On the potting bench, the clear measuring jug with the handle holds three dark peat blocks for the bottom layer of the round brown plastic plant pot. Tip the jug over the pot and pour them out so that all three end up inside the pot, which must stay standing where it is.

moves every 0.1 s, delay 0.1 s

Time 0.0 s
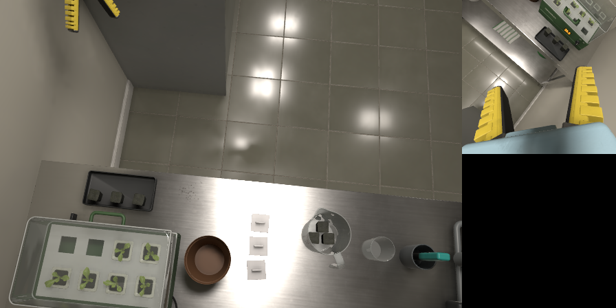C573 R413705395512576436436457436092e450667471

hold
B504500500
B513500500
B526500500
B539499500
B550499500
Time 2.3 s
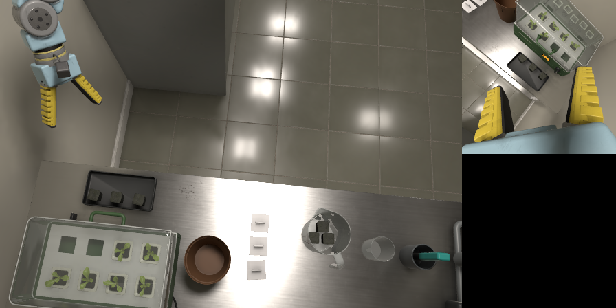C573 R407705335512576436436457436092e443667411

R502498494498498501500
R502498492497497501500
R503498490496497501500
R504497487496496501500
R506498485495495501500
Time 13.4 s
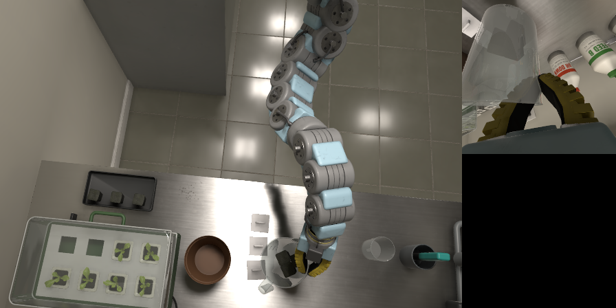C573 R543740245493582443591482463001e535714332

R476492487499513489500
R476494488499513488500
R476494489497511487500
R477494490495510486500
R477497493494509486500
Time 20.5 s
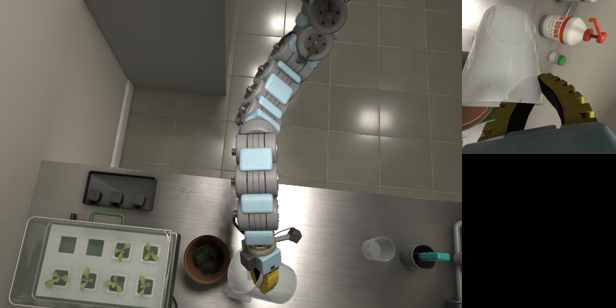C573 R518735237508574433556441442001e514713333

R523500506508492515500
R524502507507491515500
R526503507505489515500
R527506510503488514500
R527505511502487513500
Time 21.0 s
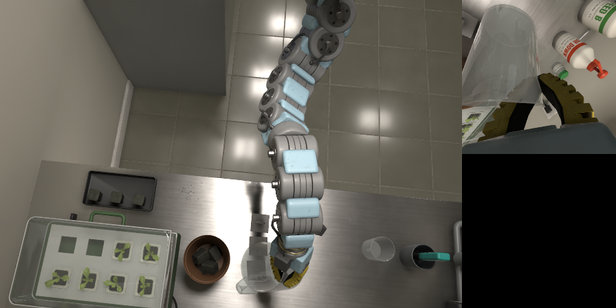C573 R531736241496582442580467449001e528709329

R526505512501486513500
R525506512500486512500
R525509514499486512500
R525508515498485511500
R525509516498485511500e502509514
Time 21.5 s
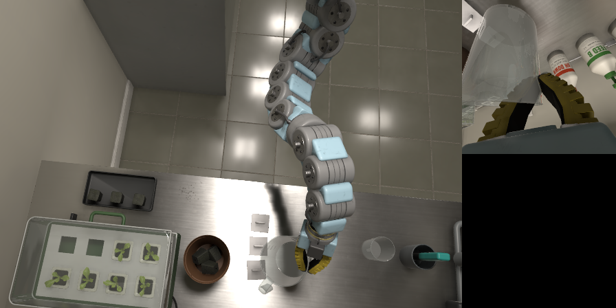C573 R546739248492580440595489472001e535715334

R523510517498485511500
R523510517497485510500
R522512518497484509500
R522512519496483508500
R521512519496483507500
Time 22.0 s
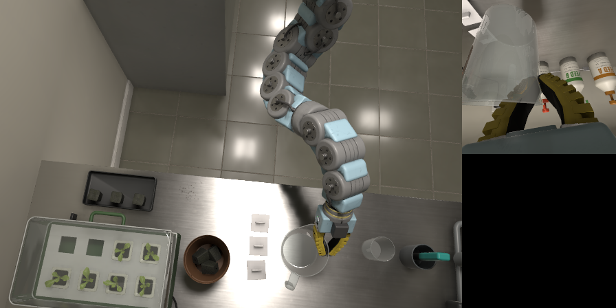C573 R559745258495575434600508502001e535721343

R519514521496483506500
R518513521497483504500
R516515521499482502500
R517515520500481500500
R516516520500481499500
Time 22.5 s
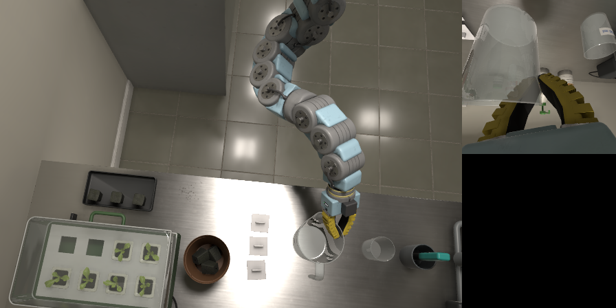C573 R569753270512571431593517533001e530728355

R514518521500482500500e485508516
R511520517500485500500e488507514
R508520511500489499500
R504518506500494499500
R500518503
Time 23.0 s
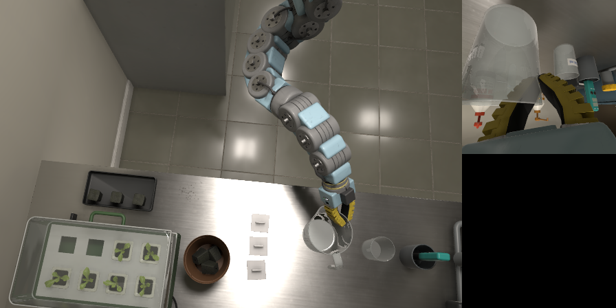C573 R576764278531571436580517557001e523734363

R499514500
R499509499
R499504499
hold
hold
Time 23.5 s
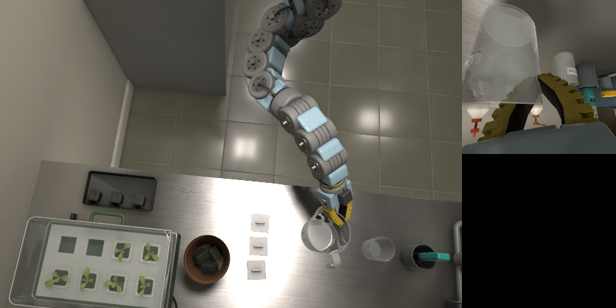C573 R576769278531571437580517558001e524737365

R499502501500500501540
R499502501500500501540
R499501500500500500540
R500499499500500500532
hold
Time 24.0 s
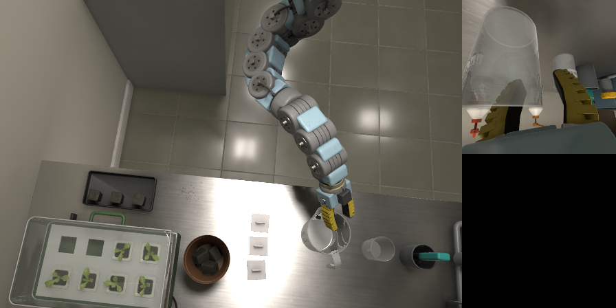C573 R576770279531571437580517558053e524737365

hold
R498498501501499499500
R496495503503497497500
R493491504505494495500
R492488506507491493500
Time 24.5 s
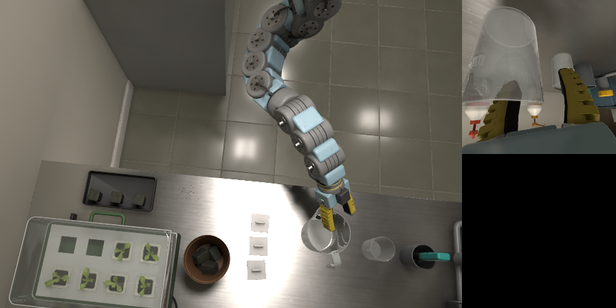C573 R575768279535572440578513561060e523736365

R490486508509489491500
R490484509509488491500
R487478511508489493500
R481472515505493496500
R477469516502497498500e476482502
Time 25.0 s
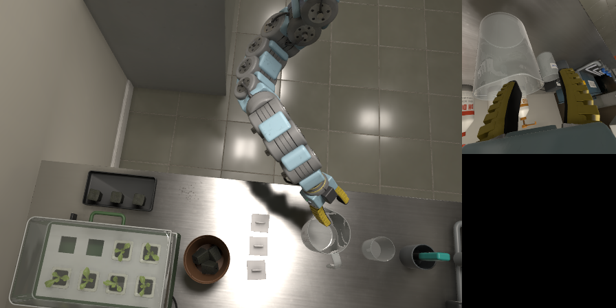C573 R568758285555573459566493575060e514734361

R478473516502499499500e478484505
R484481510e486490503
R493492504
R499499501
hold
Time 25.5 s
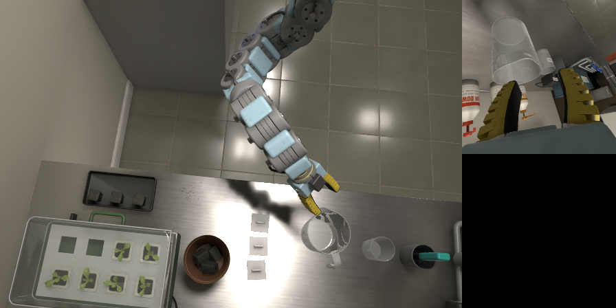C573 R560748290556573461564491576060e505728363

hold
hold
hold
hold
hold
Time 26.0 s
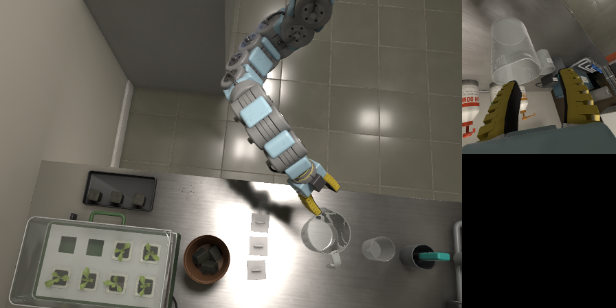C573 R560748290556573461564491576060e505728363

hold
hold
hold
hold
hold
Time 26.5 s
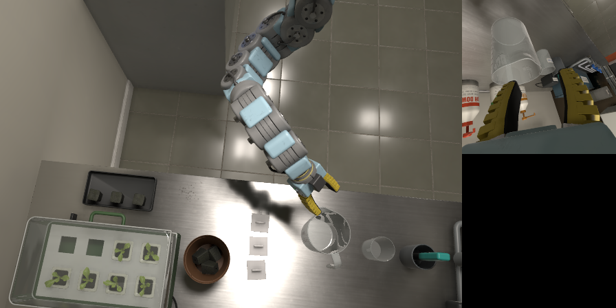C573 R560748290556573461564491576060e505728363

done
